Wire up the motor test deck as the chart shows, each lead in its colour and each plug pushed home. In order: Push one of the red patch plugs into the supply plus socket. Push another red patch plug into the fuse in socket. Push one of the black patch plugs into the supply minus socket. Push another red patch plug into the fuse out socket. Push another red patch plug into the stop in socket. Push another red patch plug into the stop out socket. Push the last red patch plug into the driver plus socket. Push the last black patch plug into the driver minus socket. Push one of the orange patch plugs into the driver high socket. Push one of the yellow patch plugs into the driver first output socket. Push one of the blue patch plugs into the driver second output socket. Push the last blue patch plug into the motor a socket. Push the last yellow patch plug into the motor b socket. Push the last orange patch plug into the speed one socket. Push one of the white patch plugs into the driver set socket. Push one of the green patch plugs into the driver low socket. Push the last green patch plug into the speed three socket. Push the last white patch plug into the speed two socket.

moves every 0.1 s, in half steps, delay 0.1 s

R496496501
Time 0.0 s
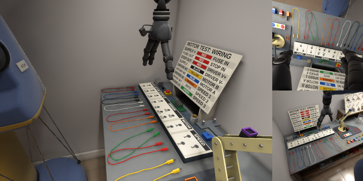C528 R522549392499600501461499592152t500408677i515590678m485590678e466445298

hold
hold
R498498501
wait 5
Rt500501500i500499500m500499500
R496494501t500509500i500491500m500491500
R496492501t500512500i500488500m500488500
Rt500511500i500489500m500489500
Rt500509499i500490499m500490499
Rt500507500i500489500m500489500
Rt500506500i500489500m500489500
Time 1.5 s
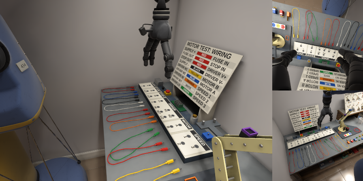C528 R522548392499600501461499592132t500422677i515576679m485576679e466445298

Rt500506500i500489500m500489500
R496496501t500507500i500489500m500489500
R494494502t500507500i500489500m500489500
R494492502t500508500i500489500m500489500
R494494502t500508500i500489500m500489500
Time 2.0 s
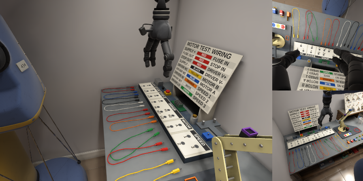C528 R522548392499600501461499592104t500432677i515559678m485559678e466445298

Rt500509500i500488497m500488497
Rt500509500i500488492m500488492
Rt500509499i500488486m500488486
Rt500509500i500488485m500488485
Rt500511494i500489489m500489489
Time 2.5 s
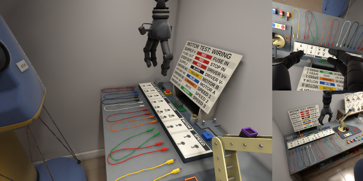C528 R522548392499600501461499592073t500445677i515540671m485540671e466444298

Rt500512489i500490495m500490495
Rt500512485i500491498m500491498e506500498
Rt500512487
Rt500510492i500495500m500495500e510496498
R496500501t500508496i500495500m500495500e512496498
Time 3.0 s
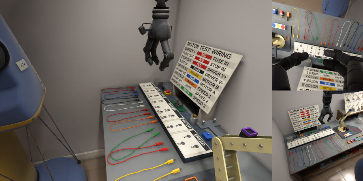C528 R522548392499600501461499592040t500463662i515526660m485526660e466444298

Rt500506499e511492496
R496500501t500505500i500497500m500497500e511494496
Rt500507500e511490496
Rt500505500e512490498
Rt500505500e514488497
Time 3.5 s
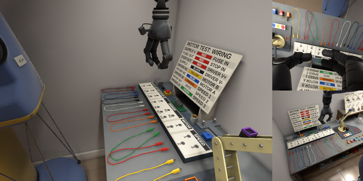C528 R522548392499600500461499592024t500474659i515521660m485521660e468441298

Rt500501499i500497499m500497499e514488497
Rt500502500i500499500m500499500e516484496
Rt500502499i500498499m500498499e516486496
Rt500501500i500501500m500501500e516484496
Re516484496
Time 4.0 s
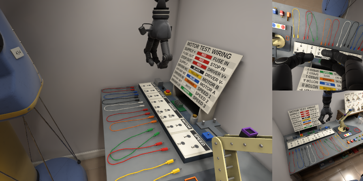C528 R522548392499600500461499592018t500478658i515519660m485519660e471436298

Rt500499501e516482498
Re516482498
Re516482498
Re516482498
R496498501e516482498
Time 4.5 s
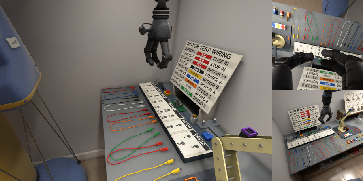C528 R522548392499600500461499592019t500478659i515520660m485520660e475430298

Re516482498
Re517482500
R498496501e517482500
Re517482500
Re515480501
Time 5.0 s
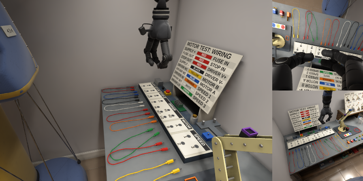C528 R522548392499600500461499592019t500478659i515520660m485520660e479424299

Re515482501
Re515484501
Re515484501
Re516484502
Re516484502
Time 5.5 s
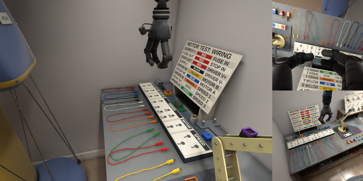C528 R522548392499600500461499592019t500478659i515520660m485520660e482418300

Re516482502
Re516482502
Re516482502
Re516484502
Re516484502
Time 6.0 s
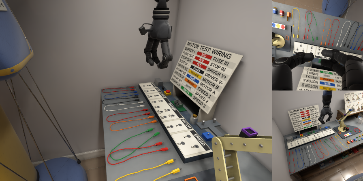C528 R522548392499600500461499592019t500478659i515520660m485520660e486412301

Re514484503
Re512486504
Re511488502
Re511492500
R498494501e509492501
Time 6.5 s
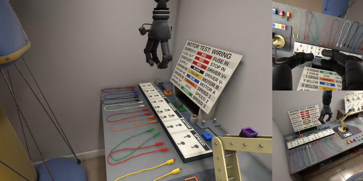C528 R522548392499600500461499592019t500478659i515520660m485520660e490407303

Re507494502
Re507494502
Re507496502
Re507496502
R496496501
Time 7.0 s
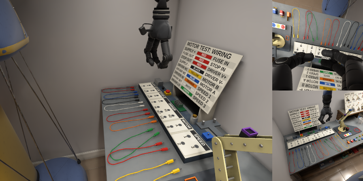C528 R522548392499600500461499592019t500478659i515520660m485520660e491403304

Re504500499
R496496501
hold
hold
R496496501
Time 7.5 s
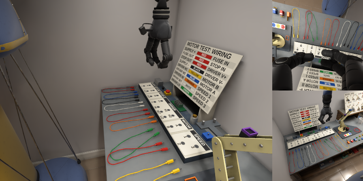C528 R522548392499600501461499592019t500478659i515520660m485520660e492402305

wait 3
R499496503 B499500500
R503496503 B497500500
R506496504 B495501500
R508496503 B494501500
R510496505 B493501500
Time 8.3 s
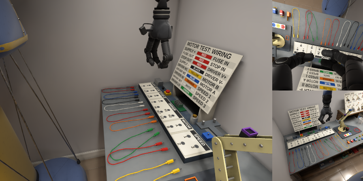C528 R522548392499600501462499592019t500478659i515520660m485520660e491402305

R515496505 B491501500
R517498506 B489501500
R518496508 B488501500
R520496507 B487502501
R524496508 B487502501
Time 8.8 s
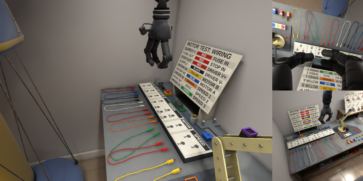C528 R522548392499600501461499592019t500478659i515520660m485520660e487402306

R525496510 B486502500
R529496508 B484502500
R529496508 B484502500
R529496508 B483502500
R530496510 B483502500
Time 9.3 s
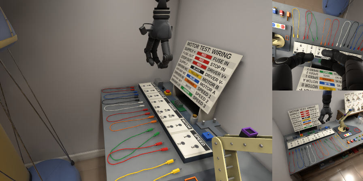C528 R522548392499600501461499592019t500478659i515520660m485520660e482403308

R530496510 B483502501
R530496510e511514517 B483502501
R530498510e512516515 B482502500
R530498510 B483502500
R529496508 B483502500
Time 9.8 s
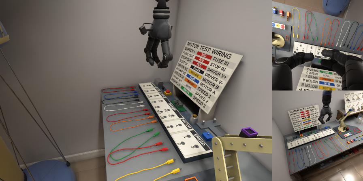C528 R522548392499600500461499592019t500478659i515520660m485520660e475404311

R527496509 B484502500
R526496507 B485502501
R524496508 B486501501
R523498508 B487501500
R520498507 B488501500
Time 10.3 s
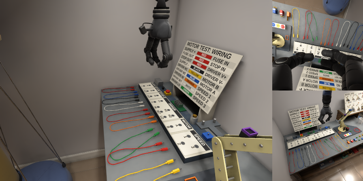C528 R522548392499600501461499592019t500478659i515520660m485520660e469405314

R517494506 B489501500
R516496507 B490501500
R510496505 B492501500
R510496505 B493501500
R508496503 B495501500
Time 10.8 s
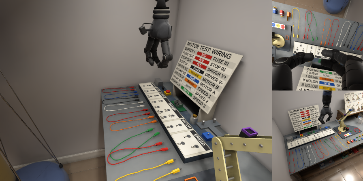C528 R522548392499600501461499592019t500478659i515520660m485520660e465405316

R503498503 B496501500
hold
hold
hold
hold
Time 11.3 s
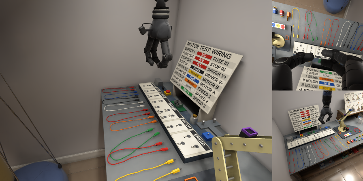C528 R522548392499600501461499592019t500478659i515520660m485520660e463405316

hold
hold
R497496499
R499496496
R498494494502498499500
R500494494
